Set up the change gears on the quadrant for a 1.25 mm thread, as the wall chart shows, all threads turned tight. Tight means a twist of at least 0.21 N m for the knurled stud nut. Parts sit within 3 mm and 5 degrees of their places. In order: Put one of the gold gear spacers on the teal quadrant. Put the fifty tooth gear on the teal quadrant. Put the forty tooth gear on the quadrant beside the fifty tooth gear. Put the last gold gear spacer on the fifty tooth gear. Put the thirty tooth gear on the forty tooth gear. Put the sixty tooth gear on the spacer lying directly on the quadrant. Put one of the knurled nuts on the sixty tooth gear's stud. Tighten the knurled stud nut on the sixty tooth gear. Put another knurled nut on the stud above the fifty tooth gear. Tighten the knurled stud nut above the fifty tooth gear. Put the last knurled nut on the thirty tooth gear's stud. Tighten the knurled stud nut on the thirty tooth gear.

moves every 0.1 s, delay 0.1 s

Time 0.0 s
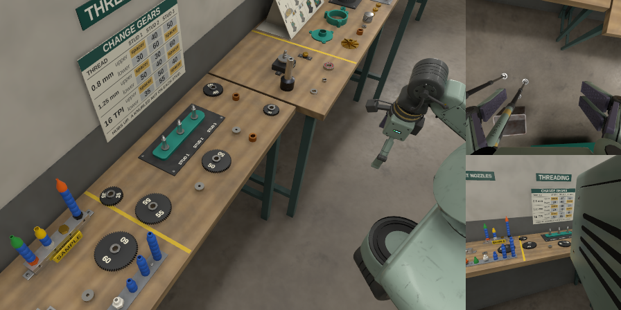C549 R592681411494599515543489590120e662671369

hold
B503498500
B510493500
B521485500
B531478500
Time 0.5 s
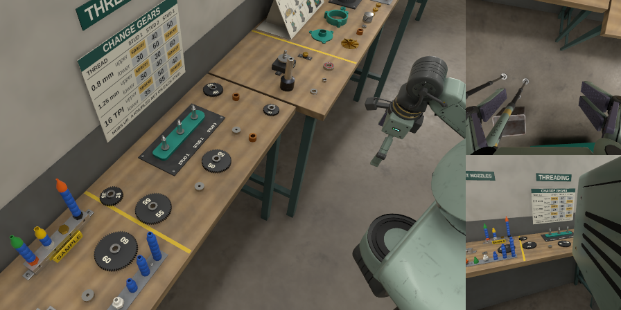C549 R591680413494599516543488590120e662671371

B540472500
B546468500
B549465500
B551464500
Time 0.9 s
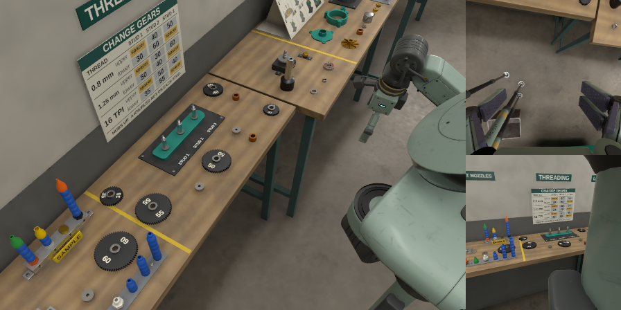C549 R588681439494599515543489590120e658672397

B550464500
B549465500
B544469500
B539473500
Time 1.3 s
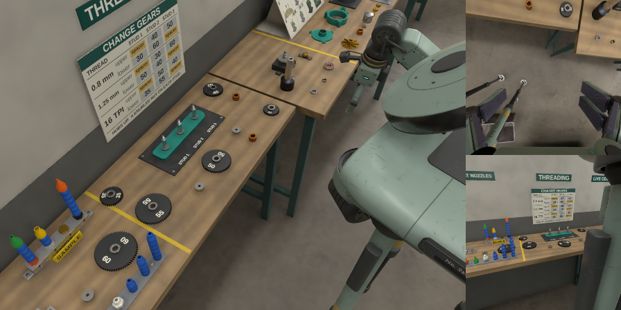C549 R585681462494599515543489590120e655671417

B529480500
B520486500
B509493500
hold
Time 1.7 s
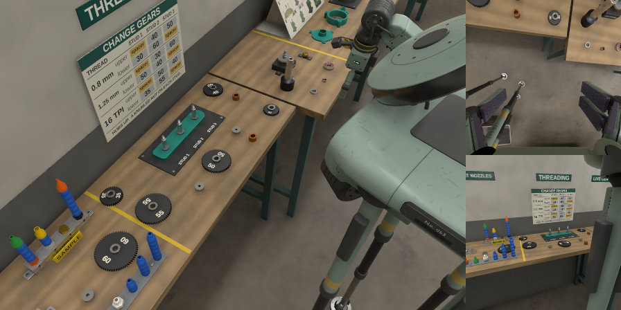C549 R582681477494599515543489590120e653671434

hold
hold
hold
hold
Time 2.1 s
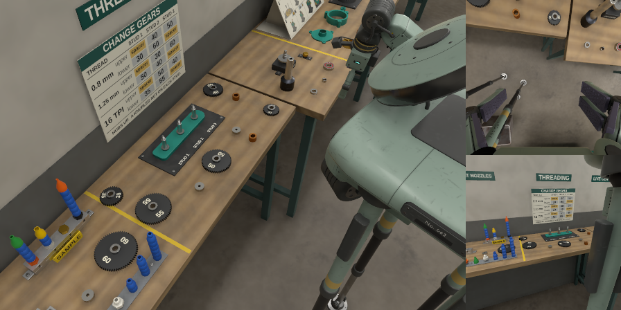C549 R583681476494599515543489590120e653671434

hold
R489506502500501500460e498487493
R477514504500502501460e495476488
R467520505500505502460e493478496
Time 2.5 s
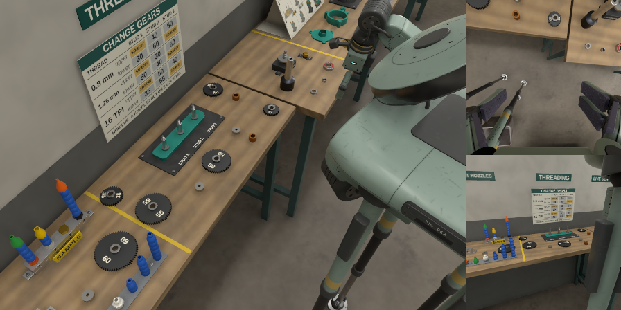C549 R578684477494599515544489589115e652666432

R460523506501509504460e490487512
R455526507501510505460e489498527
R454526507501510506460e486502534
R455526507501509505460e483497531
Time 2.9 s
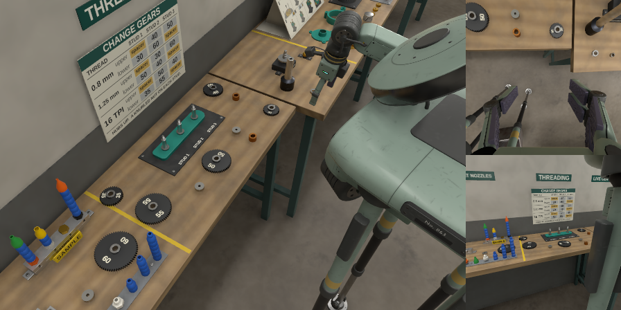C549 R559694480490598517557492582081e646663441

R456526507501509505466e481497531
R456526506501510505500e478507539
R456526507501510506500e476511540
R456528507501509505500e472513541
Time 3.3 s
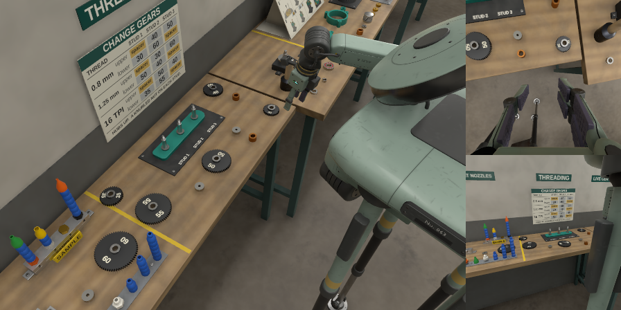C549 R540706482487597519568495573047e636664457

R457528507501508504500e469514540
R456530506501507504500e468508534
R457531507502508504500e467501528
R461534506502508504500
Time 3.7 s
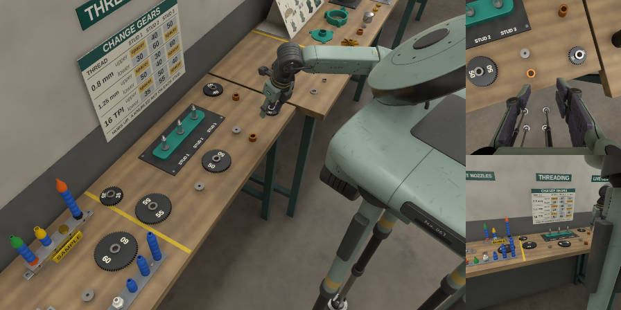C549 R522719485484596522577498564047e621666472

R467535505502507504500
R478534503
R490530501501502502500
R497520500
